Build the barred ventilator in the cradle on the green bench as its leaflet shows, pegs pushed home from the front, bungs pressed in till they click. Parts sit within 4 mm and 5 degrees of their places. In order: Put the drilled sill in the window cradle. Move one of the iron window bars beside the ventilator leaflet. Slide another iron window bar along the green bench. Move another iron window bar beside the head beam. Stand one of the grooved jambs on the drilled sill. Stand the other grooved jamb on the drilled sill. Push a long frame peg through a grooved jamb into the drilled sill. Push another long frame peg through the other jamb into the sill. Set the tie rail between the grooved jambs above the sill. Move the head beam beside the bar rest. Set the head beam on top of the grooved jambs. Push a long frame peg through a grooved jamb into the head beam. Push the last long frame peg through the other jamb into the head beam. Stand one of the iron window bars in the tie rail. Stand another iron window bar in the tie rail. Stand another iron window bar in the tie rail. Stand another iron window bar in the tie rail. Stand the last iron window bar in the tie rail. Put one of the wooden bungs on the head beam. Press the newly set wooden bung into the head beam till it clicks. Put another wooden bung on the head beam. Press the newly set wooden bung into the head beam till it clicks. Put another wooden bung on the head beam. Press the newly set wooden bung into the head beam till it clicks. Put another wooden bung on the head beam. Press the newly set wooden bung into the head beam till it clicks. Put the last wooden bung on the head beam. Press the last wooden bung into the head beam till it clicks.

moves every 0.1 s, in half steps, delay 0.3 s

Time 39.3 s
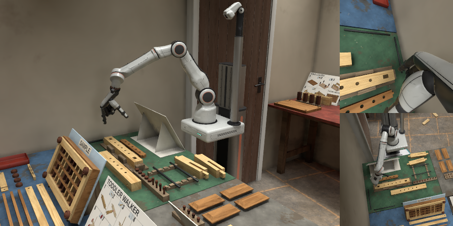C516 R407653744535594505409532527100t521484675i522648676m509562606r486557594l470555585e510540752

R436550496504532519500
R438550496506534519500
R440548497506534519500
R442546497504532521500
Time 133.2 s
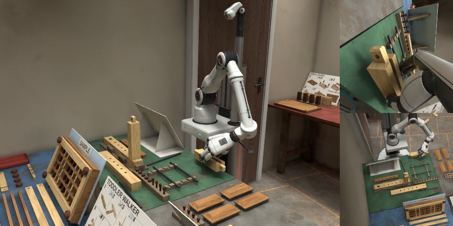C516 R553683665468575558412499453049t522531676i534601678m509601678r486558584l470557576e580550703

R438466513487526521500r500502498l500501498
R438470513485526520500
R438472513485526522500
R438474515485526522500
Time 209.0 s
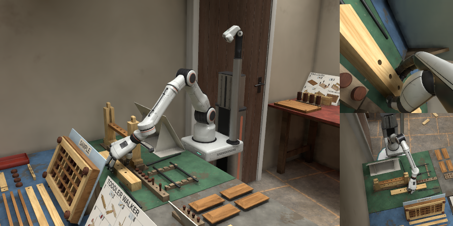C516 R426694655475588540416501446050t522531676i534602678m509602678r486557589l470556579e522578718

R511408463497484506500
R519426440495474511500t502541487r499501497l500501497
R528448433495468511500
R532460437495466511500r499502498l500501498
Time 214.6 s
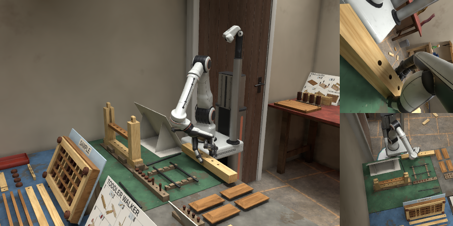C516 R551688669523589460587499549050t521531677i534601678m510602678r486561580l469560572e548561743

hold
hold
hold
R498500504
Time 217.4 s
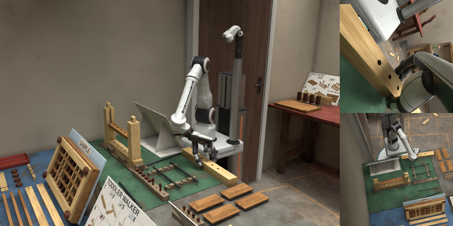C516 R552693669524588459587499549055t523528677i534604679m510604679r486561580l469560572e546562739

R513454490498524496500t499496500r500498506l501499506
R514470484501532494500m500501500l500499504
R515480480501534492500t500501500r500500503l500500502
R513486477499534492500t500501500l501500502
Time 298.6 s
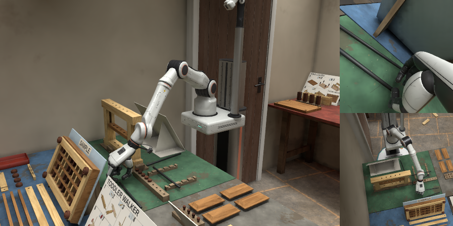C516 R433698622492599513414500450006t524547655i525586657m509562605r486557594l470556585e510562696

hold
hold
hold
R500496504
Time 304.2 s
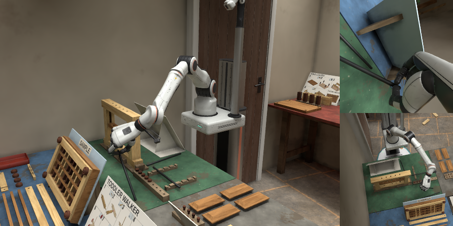C516 R433657623467578552414498449000t525553655i527578657m509563589r486561580l469560572e522556692

R504462498532500520500
R502468500534500520500
R502470500534500520500
R502470500534502520500
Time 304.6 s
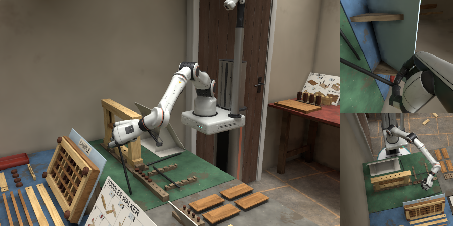C516 R433646623457558570414499448000t525553654i527578657m509563589r486561580l469560572e525563687

R502468500534502518500
R502456504530500516500
R499440508524500515500
R491422521515506510500
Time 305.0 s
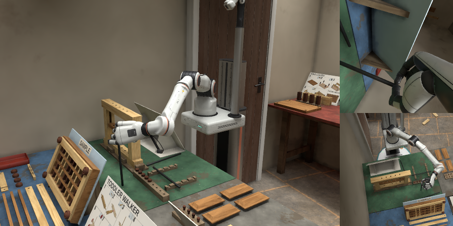C516 R433638623451532581414500449000t525553654i527578657m509563589r486561580l469560572e527575681

R481414540506512503500
R471410557500516500500
R467412569500518500500
R471420571500520500500
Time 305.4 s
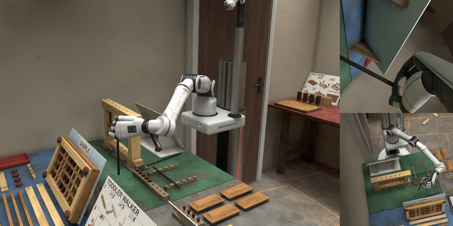C516 R431624625451515586413500451000t525553654i527578657m509563589r486561580l469560572e527579679

R471420575500520500500
R472422577500520500500
R474422577500520500500
R476424578500520500500
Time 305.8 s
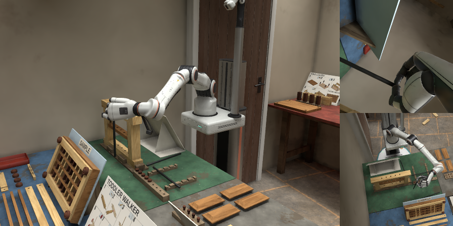C516 R425606640463515592407500463000t525553654i527578657m509563589r486561580l469560572e523568685

R478426580500520500500
R480426584500520500500
R480428584500520500500
R481428586500520500500
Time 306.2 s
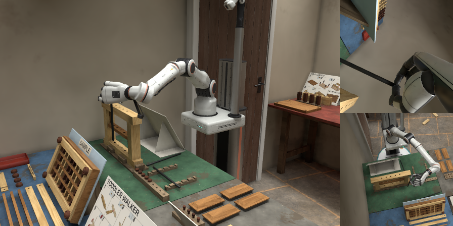C516 R420589657476515596403500476000t525553654i527578657m509563589r486561580l469560572e519559692

R484432585500520500500
R485432587500520500500
R487434589500518500500
R489436593500520500500
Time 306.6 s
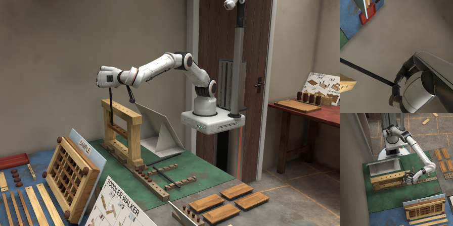C516 R417574675490516598400500490000t525553654i527578657m509563589r486561580l469560572e516551699

R491440594500520500500
R495444594500520500500
R498446598500520500500
R500460601500520500500
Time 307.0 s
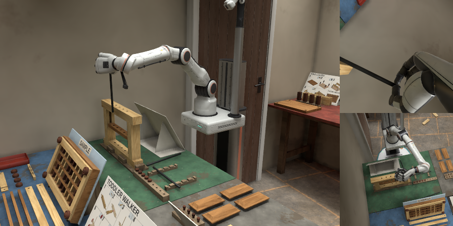C516 R415560694505516599400500505000t525553654i527578657m509563589r486561580l469560572e514545708

R502476599500520500500
R505502577502518500500
R504526547502512500500
R502530520
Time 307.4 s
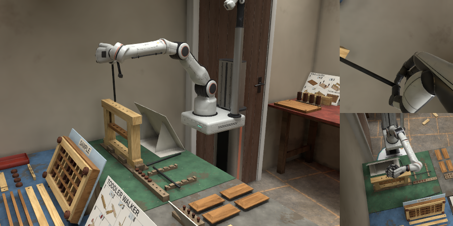C516 R415550715519516597402500519000t525553654i527578657m509563589r486561580l469560572e512539717

R501512506
hold
hold
R502500502
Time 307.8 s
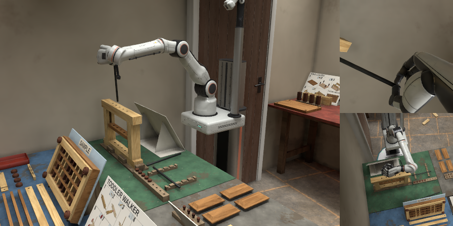C516 R416554724526515595404500526000t525553654i527578657m509563589r486561580l469560572e511536721

hold
hold
R500498498
R499502494
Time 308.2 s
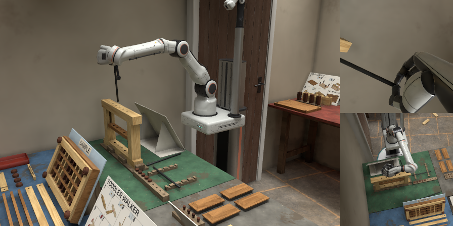C516 R416554724526515595404500526000t525553654i527578657m509563589r486561580l469560572e511536721

R495504487
R496506483
R496508481
R496506483
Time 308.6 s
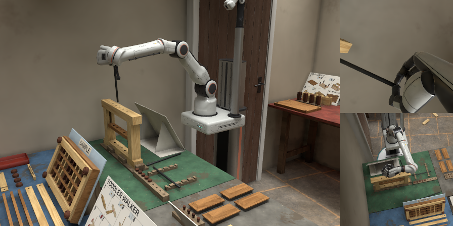C516 R416555723526515595404500526000t525553654i527578657m509563589r486561580l469560572e511537721

R495504487
R499500494
hold
R502498502
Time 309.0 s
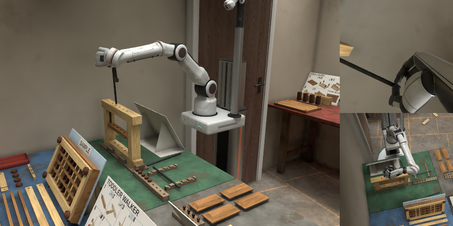C516 R414557718526515595404500526000t525553654i527578657m509563589r486561580l469560572e509541718

hold
hold
R502498504
R501498506
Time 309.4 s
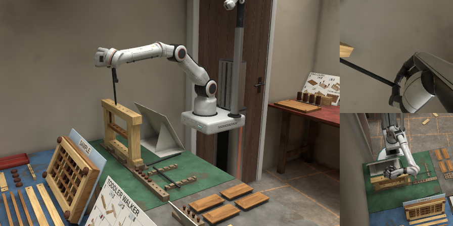C516 R414557718526515595404500526000t525553654i527578657m509563589r486561580l469560572e508542717

R501496508
R501496510
R501496510
R501496510
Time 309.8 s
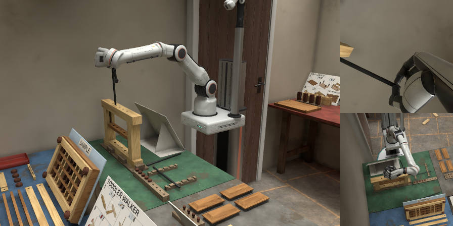C516 R414557718526515595404500526000t525553654i527578657m509563589r486561580l469560572e508542717

R501498508
R501498506
hold
hold
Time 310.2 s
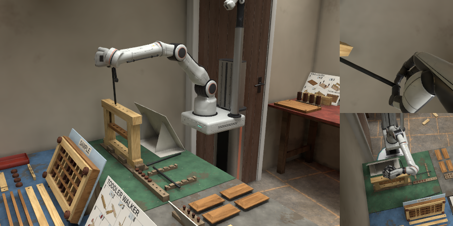C516 R414557720526515595404500526000t525553654i527578657m509563589r486561580l469560572e508541718

hold
hold
hold
R503498504
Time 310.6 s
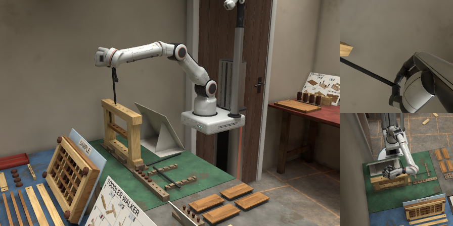C516 R414557720526515595404500526000t525553654i527578657m509563589r486561580l469560572e508540718

hold
hold
hold
R502498500
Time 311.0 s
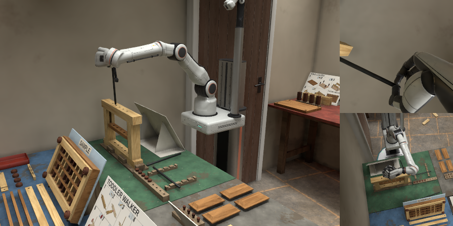C516 R414557720526515595404500526000t525553654i527578657m509563589r486561580l469560572e509540718

R504498498
R504496498
R504496497
R506496497
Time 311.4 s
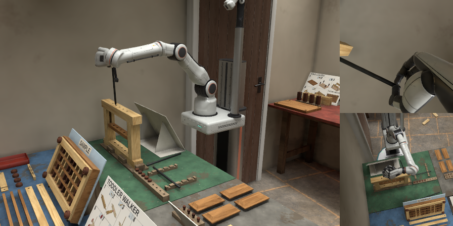C516 R414557720526515595404500526000t525553654i527578657m509563589r486561580l469560572e509540718

R506498497
R504496498
R504496498
hold
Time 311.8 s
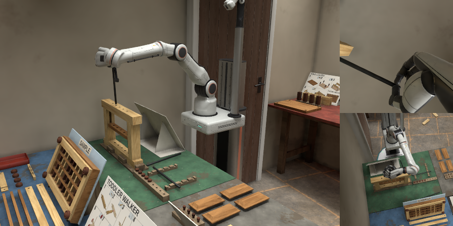C516 R415556719526515595404500526000t525553654i527578657m509563589r486561580l469560572e509540718

hold
hold
hold
R502500500
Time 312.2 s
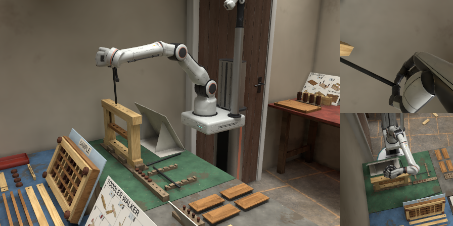C516 R415556718526515595404500526000t525553654i527578657m509563589r486561580l469560572e509540717

hold
R500500498
hold
R502502500
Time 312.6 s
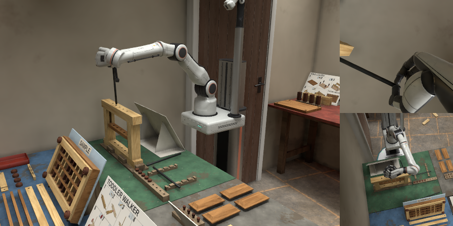C516 R415557718526515595404500526000t525553654i527578657m509563589r486561580l469560572e509540717

R502502500
R502504500
R502506502
R502508504
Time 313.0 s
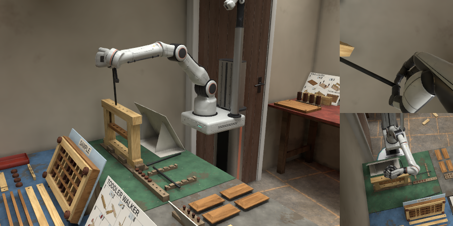C516 R415557717526515595404500526000t525553654i527578657m509563589r486561580l469560572e509541717

R502506502
R502496502
hold
hold
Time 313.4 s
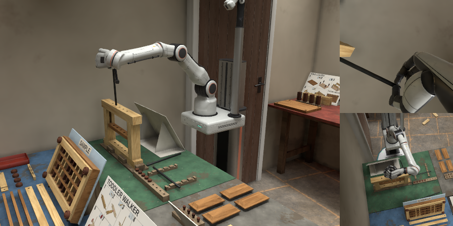C516 R415558717526515595404499526000t524553654i527578657m509563589r486561580l469560572e509541717

hold
hold
hold
R502496502
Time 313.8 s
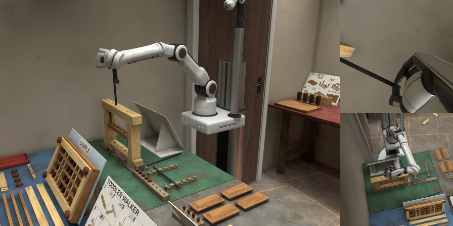C516 R415558717526515595404500526000t525553654i527578657m509563589r486561580l469560572e509541717

hold
R502494502
R502494502
R502494502t502509496i501493497
R502494502
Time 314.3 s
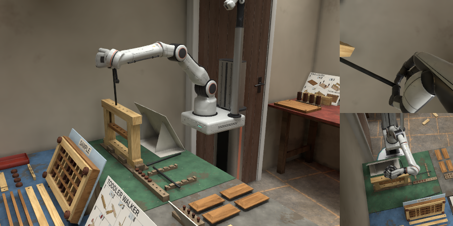C516 R415558717526515595404500526000t525553654i527578657m509563589r486561580l469560572e509541717

R502494504
R502494504
hold
hold
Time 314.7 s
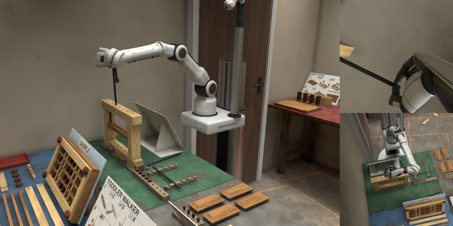C516 R415557717526515595404500526000t525553654i527578657m509563589r486561580l469560572e509541717

hold
hold
R502498504
R501498508
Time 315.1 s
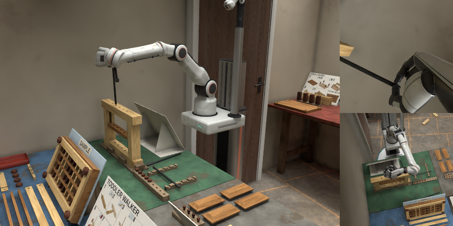C516 R415556717526515595404500526000t525553655i527578657m509563589r486561580l469560572e509541717

R503498510
R503496510
R501496510
R501498508
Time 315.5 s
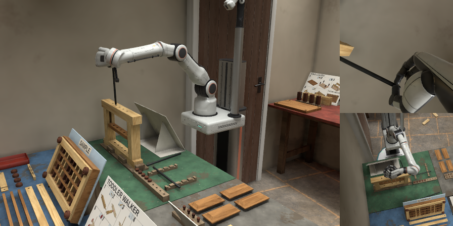C516 R415556718526515595404500526000t525553655i527578657m509563589r486561580l469560572e509541717

hold
hold
R501496506
R501496508
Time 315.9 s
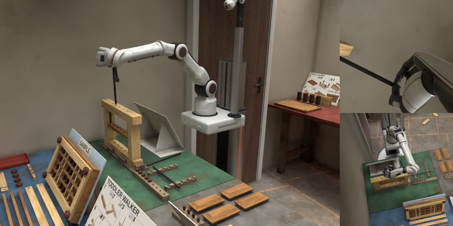C516 R415556719526515595404500526000t525553655i527578657m509563589r486561580l469560572e509540718

R501498510
R501498510
R501498512
R499498512
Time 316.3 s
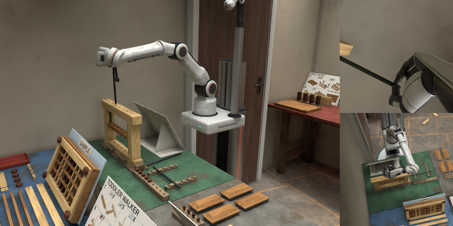C516 R415556720526515595404500526000t525553655i527578657m509563589r486561580l469560572e509539719

R499498510
R501496508
hold
hold
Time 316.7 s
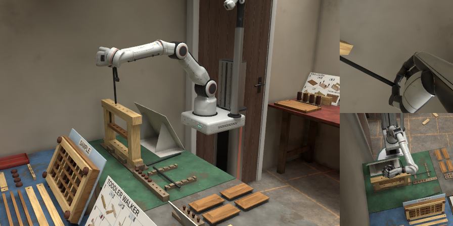C516 R415556722526515595404500526000t525553655i527578657m509563589r486561580l469560572e510538720

hold
R502498500
R502498498
R503500494
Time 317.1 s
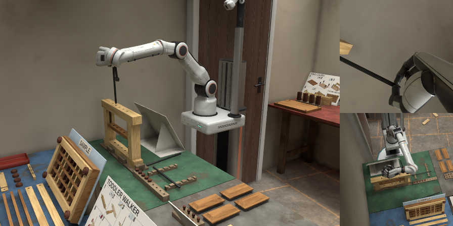C516 R415556723526515595404500526000t525553655i527578657m509563589r486561580l469560572e510538720

R505500493
R505498493
R505498493
R503500494
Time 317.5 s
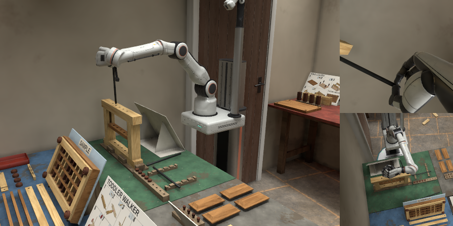C516 R415556722526515595404500526000t525553655i527578657m509563589r486561580l469560572e510538720

R502500496
hold
hold
hold
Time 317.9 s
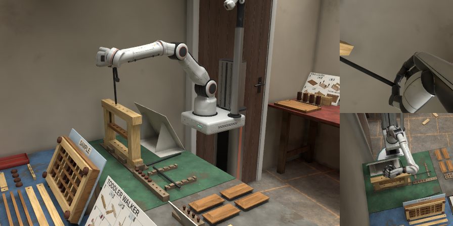C516 R415557720526515595403499526000t525553655i527578657m509563589r486561580l469560572e509539718

R502498504
R501498508
R501498510
R501498510
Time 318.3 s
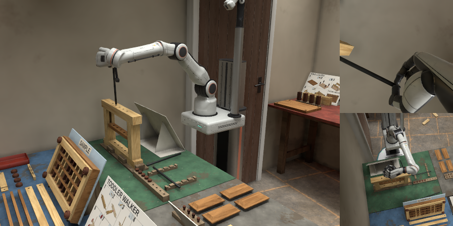C516 R415557719526515595404500526000t525553655i527578657m509563589r486561580l469560572e509540718

R501500510
R501502510
R501502508
R502502504
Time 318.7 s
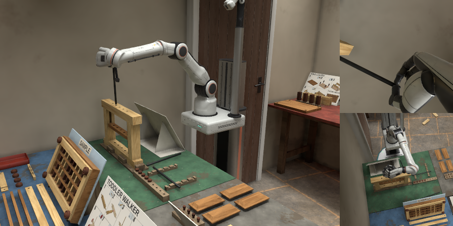C516 R415557721526515595404500526000t525553655i527578657m509563589r486561580l469560572e510539719

R502504502
R502508502
R502498502
hold
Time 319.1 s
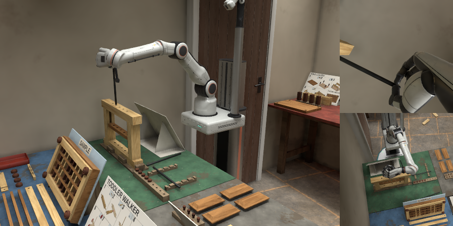C516 R415558722526515595404500526000t525553655i527578657m509563589r486561580l469560572e510538720

hold
hold
hold
hold
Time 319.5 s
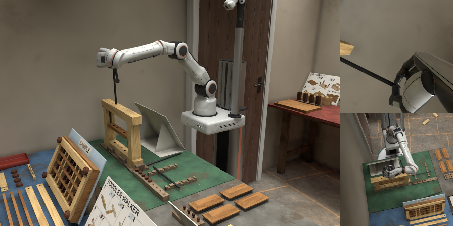C516 R415558722526515595404500526000t525553655i527578657m509563589r486561580l469560572e510538719

hold
R502496502
hold
R502494504
R502494504
R502492504
hold
R502494502
R502494502
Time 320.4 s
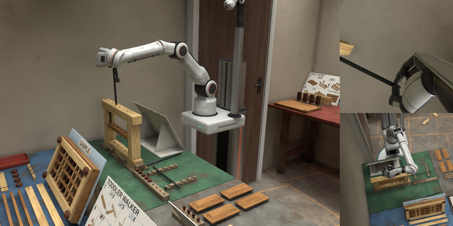C516 R415557722526515595404500526000t525553655i527578657m509563589r486561580l469560572e510538720

hold
hold
hold
R502498500
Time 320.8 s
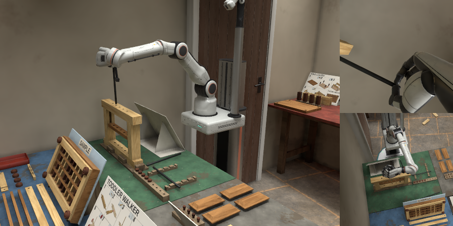C516 R415557722526515595404500526000t525553655i527578657m509563589r486561580l469560572e510538720

R502498498
R502498496
R505498495
R505498495
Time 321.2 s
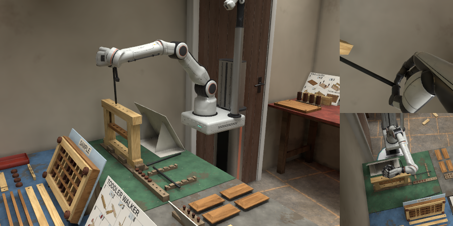C516 R415556722526515595404500526000t525553655i527578657m509563589r486561580l469560572e510538720

R503498494
R500498496
R502498498
hold
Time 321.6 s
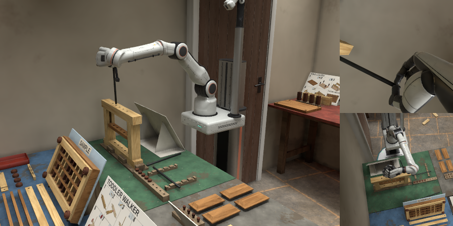C516 R415556720526515595404499526000t525553655i527578657m509563589r486561580l469560572e510539719

hold
R502498502
hold
hold
